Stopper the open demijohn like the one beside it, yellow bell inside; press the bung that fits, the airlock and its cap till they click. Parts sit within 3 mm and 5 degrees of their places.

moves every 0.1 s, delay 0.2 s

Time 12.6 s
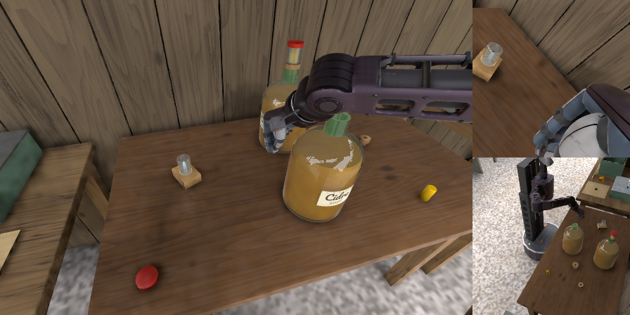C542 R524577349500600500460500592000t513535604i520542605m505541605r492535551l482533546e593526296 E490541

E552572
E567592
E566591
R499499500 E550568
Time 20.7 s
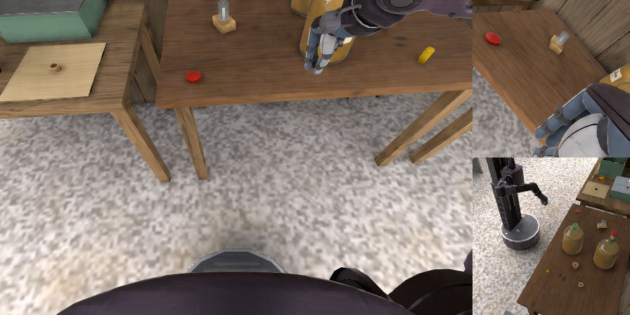C560 R541573346501600495475505597008t513529605i521550608m506550607r492534551l482533547e601521285 E500560

R474510478482496496500i499510497l500500501
R474510478482495496500r500501501l500500501
R473510478482495496500
R473511478482495497500l500500501e474497519
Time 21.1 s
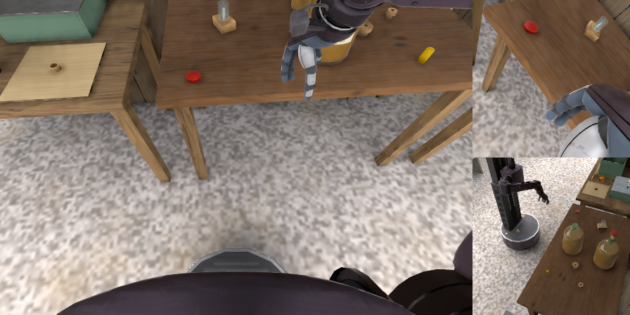C560 R531577337507595471470530591064t513501604i520577606m506578605r492533554l482532549e593518292 E500560

R473511478482495497500
R473511477482496496500
R473511477482496496500e469499518
R474511478482495496500e467498516
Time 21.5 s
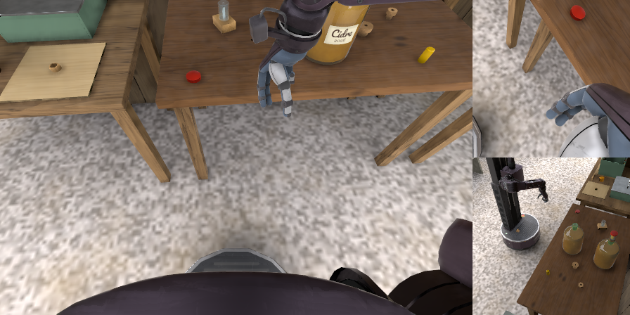C560 R522581328514586451466551579065t513500604i520578606m506579605r492534555l482532550e582517300 E500560

R474511478482495497500e467502516
R474511478483496497500e467505515
R478510481486497497500e471505512
R481508484488497497500
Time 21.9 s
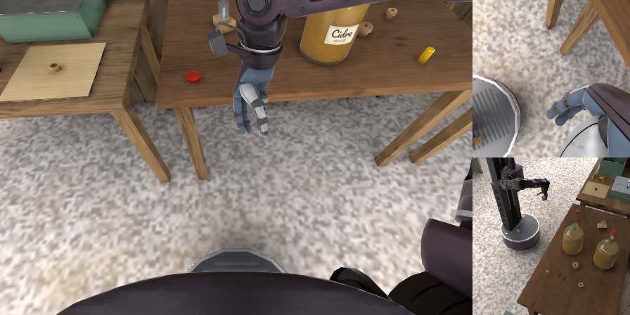C560 R510586317523567429465573558065t513500604i520578606m506579605r492534555l482532550e569517308 E500560

R487505488491498498500
R492503492495498499500
R496502496498499500500
hold
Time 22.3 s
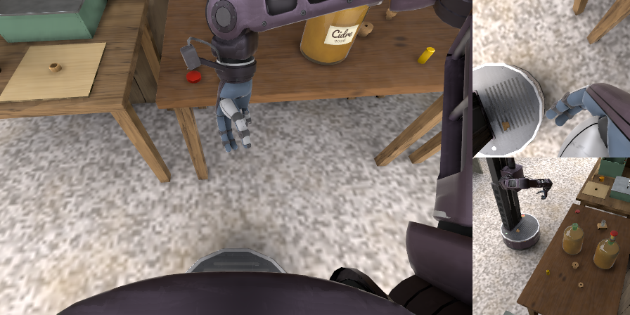C560 R504588312528555421466582545065t513500604i520578606m506579605r492534555l482532550e559520312 E500560

hold
hold
R500501499
R500507499e500507499
R499515500e500515499
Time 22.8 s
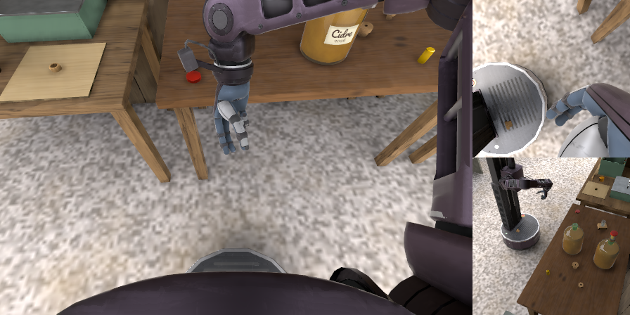C560 R503589311528554420465583544065t513500604i520578606m506579605r492534555l482532550e558521313 E500560

R499522500e500523500
R499527500e500526501
R499528499e500526501
R499526499e500524501
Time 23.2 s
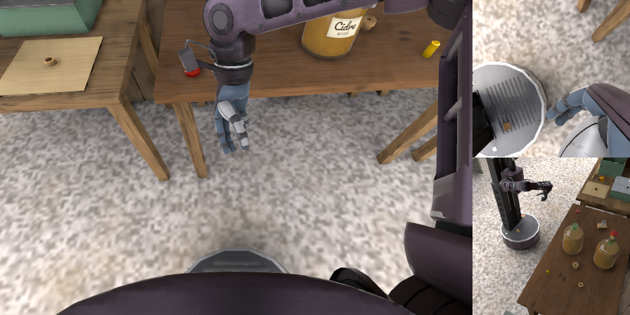C560 R503589311528554420465583544065t513500604i520578606m506579605r492534555l482532550e558520313 E500560

R499521499e500521500
R499520499e500521500
R499520499e500521499
R499519499e501520499
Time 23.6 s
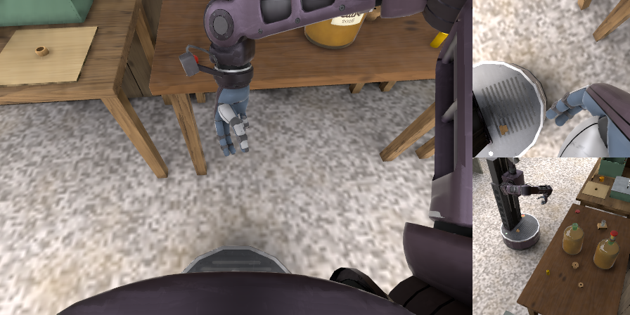C560 R503590311528554420465583544065t513500604i520578606m506579605r492534555l482532550e558521313 E500560

R500514499e501517498
R500507499
hold
hold
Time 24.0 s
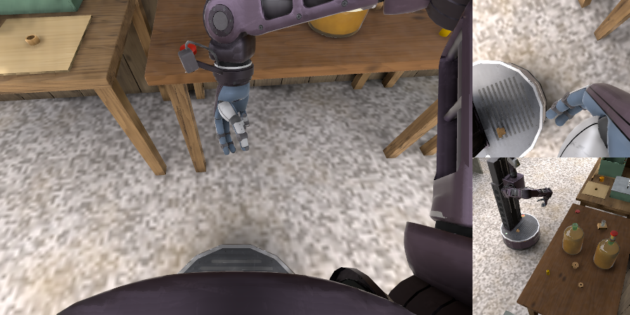C560 R503588311528554420465583544065t513500604i520578606m506579605r492534555l482532550e558520313 E500560

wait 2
R499500500
Rt500499501i499502500m499496500
Rt500496501i497505500m498482495
Rt500492500i495508499m499463477
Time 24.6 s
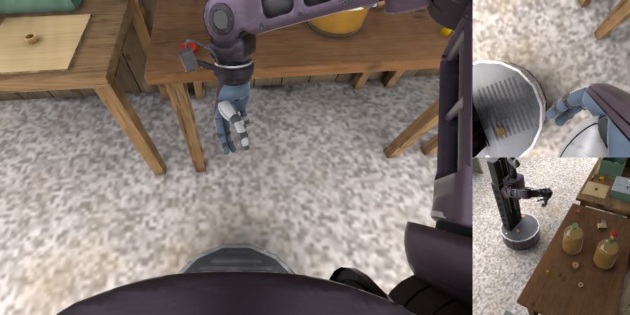C560 R503589311528554420465583544065t513500604i520578606m506579605r492534555l482532550e558521312 E500560

Rt500491498i494508498m500464463
Rm502479468
Rm501494483
Rm500498494
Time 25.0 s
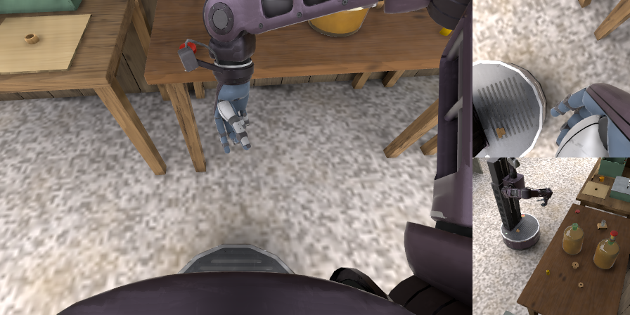C560 R503588311528554420465583544059t513493604i515586605m504543583r492534555l482532550e558521313 E500560

Rm500500496
hold
hold
Rm500500499
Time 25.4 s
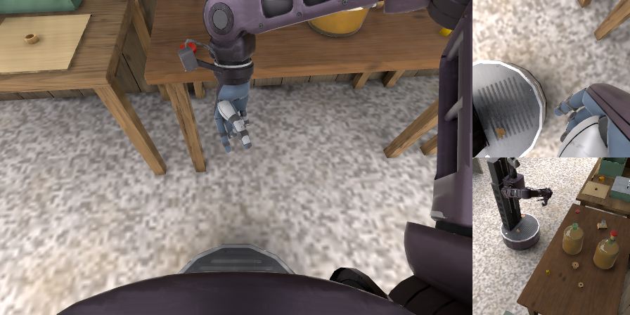C560 R503588311528554420465583544060t513490603i513589604m505536565r492534555l482532550e558521313 E500560

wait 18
R501504499501500501500t500507502i500494502
R503509500503499502500t500512503i500488503
R507518501507497504500t501533502i501468502m500500498r500500498l500501499
R510527501510495506500t500505500i500496500m501500500r500500501l500501500
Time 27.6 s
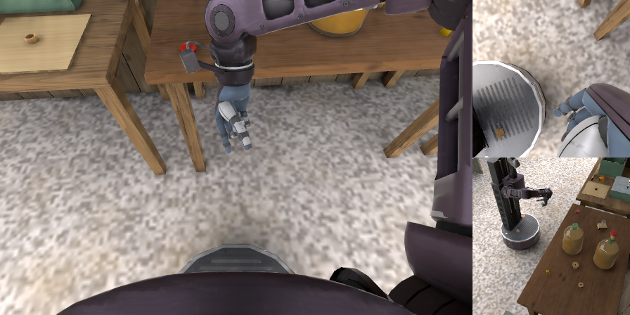C560 R504590311528555421465582544056t513493604i513585605m505537563r492534555l482532550e559521313 E500560

R513536502513494508500t500499500i500502500r500500501
R516542503515493509500t499494498i499506498m500500501e520511498
R518544502516493510500t500494499i500505499e523518498
R518544502516493510500e532531497
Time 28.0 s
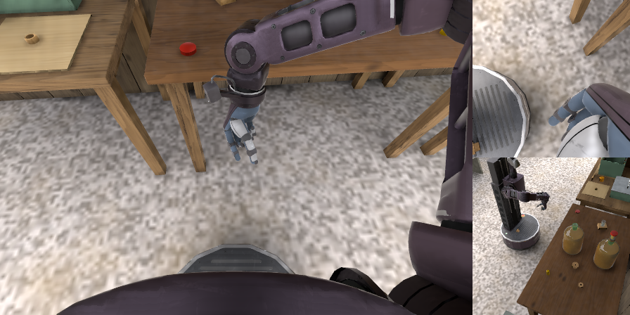C560 R509603312528568432454571553039t513504606i513575607m506537562r492534555l482533550e564525312 E500560

R517545502516493510500i500505499e535541496
R517545502517493510500e537546491
R517544501517492510500e535543487
R516542499517492510500
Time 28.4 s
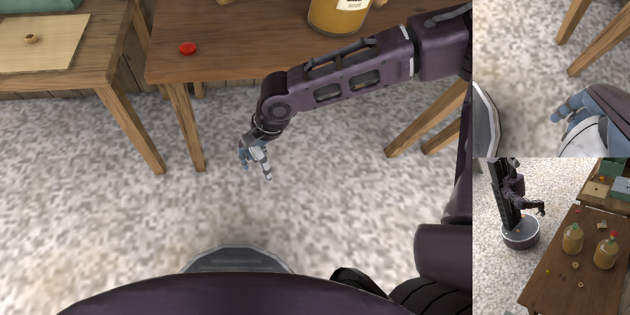C560 R516622314522585452439550561045t513500605i513578605m505537562r492534556l482533550e576537311 E500560

R515541496517493510500
R515540493517493510500e535551469
R514537490517492510500e533549464
R514536487516492510500
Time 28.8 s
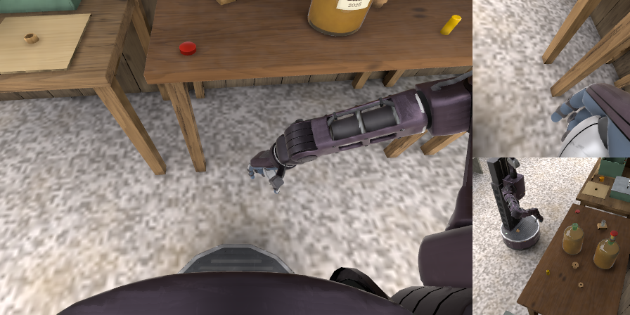C560 R522640314513596476427526563046t513500605i513579605m505537562r492534556l482533550e589554305 E500560

R513537482514490509500
R513539477511488507500
R512539469506485505500
R511539461503483504500
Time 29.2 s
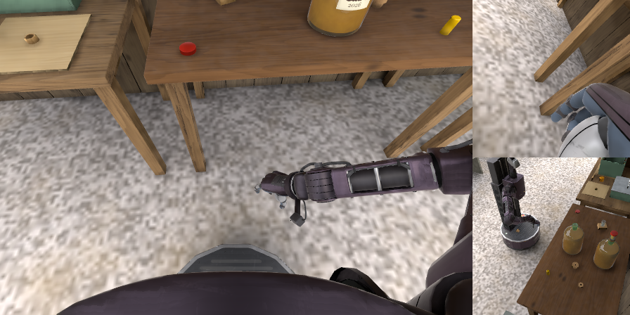C560 R527653309502600495419505558046t513500605i513579605m505537562r492534556l482533550e601572290 E500560

R508534455502482503500
R506530449501482503500
R503525447501483503500
R503523446501484502500
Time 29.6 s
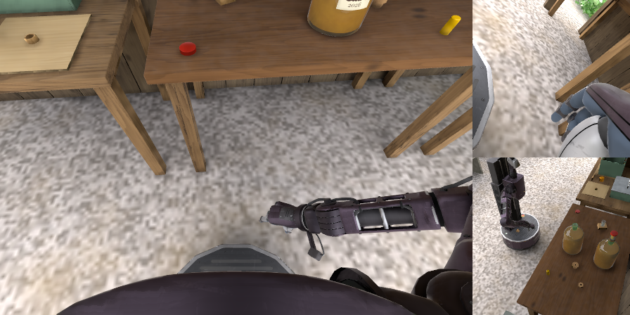C560 R531669294496600501407496537046t513500605i513579605m505537562r492534556l482533550e604582279 E500560

R502522445500484502500
R502522446500484502500
R499520451500486502500
R498518455501488502500
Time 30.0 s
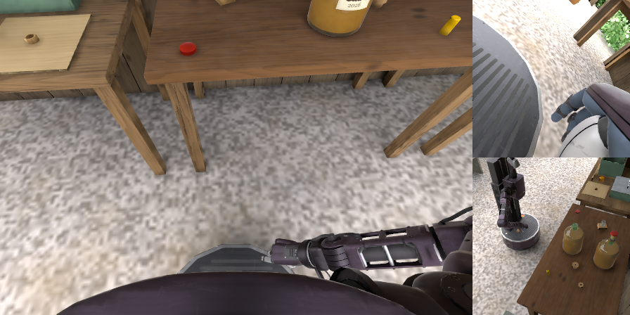C560 R532681269492600500401492511046t513500605i513579605m505537562r492534556l482533550e605590269 E500560

R496515461500493501500
R495514465
R493514468500500500500
R493513470
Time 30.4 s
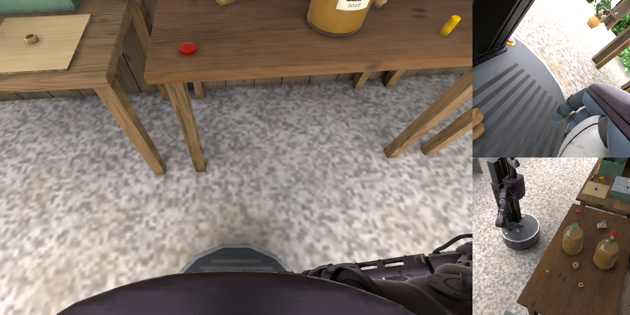C560 R531688251490599500401490497046t513500605i513579605m505537562r492534556l482533550e603597260 E500560

R494510477
R496506485
R498503493
hold
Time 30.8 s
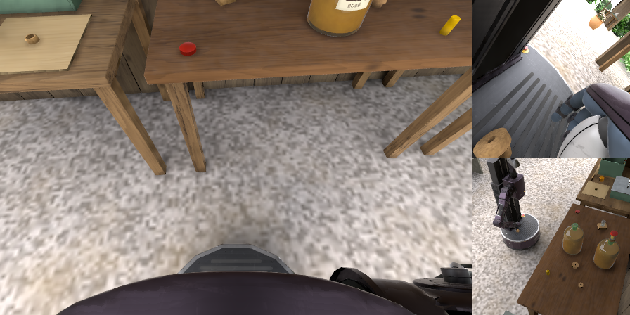C560 R529693240490599500401490497046t513500605i513579605m505537562r492534556l482533550e601602249 E500560

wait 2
R500500500
R499501500
R498505498500502500500
R496510495500504499500
R494519490500506498500
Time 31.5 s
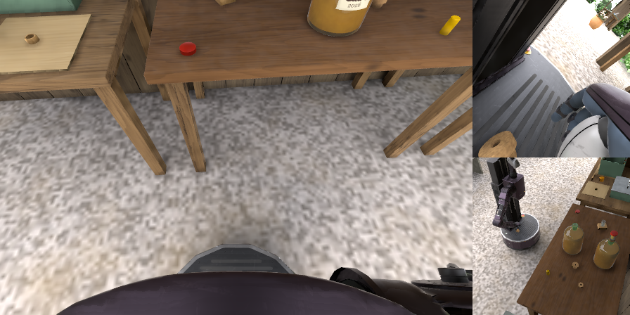C560 R529693239490599500401490497046t513500605i513579605m505537562r492534556l482533550e600603247 E500560

R493525488499508498500
R495524489499507499500
R497520493500504499500
R498518497
